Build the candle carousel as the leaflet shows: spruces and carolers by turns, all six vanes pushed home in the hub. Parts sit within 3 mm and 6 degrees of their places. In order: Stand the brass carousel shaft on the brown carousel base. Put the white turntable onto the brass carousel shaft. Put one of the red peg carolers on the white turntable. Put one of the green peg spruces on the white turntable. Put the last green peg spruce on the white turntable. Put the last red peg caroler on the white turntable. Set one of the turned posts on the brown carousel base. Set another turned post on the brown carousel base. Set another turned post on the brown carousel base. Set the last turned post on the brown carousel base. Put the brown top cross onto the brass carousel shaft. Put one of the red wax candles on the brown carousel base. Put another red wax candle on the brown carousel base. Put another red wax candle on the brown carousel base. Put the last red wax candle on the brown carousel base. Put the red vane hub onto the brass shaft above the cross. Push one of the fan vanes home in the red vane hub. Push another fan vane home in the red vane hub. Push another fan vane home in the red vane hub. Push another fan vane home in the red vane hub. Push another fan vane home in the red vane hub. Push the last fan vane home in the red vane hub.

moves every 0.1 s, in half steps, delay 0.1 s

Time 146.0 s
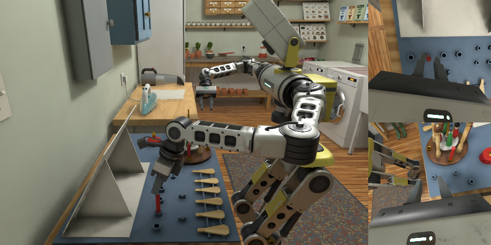C521 R528603564500571429400500499039e594556630 L477616409466594509525500597022e563563380

L500528500
L500538500
L500538500
L500534500
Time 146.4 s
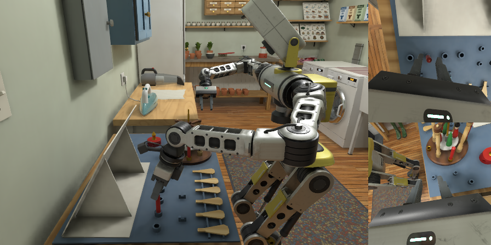C521 R528603564500571429400500499039e594556630 L477622409466594509525500597032e563566380

L500526500
L500514500
hold
hold
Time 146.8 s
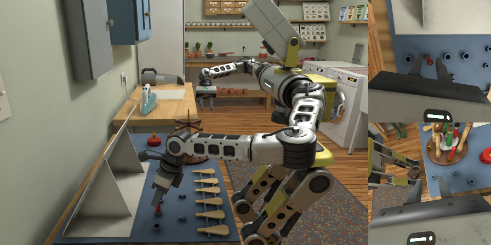C521 R528603564500571429400500499039e594556630 L477627409466594509525500597032e563567380

hold
L500500500500500500467
hold
hold
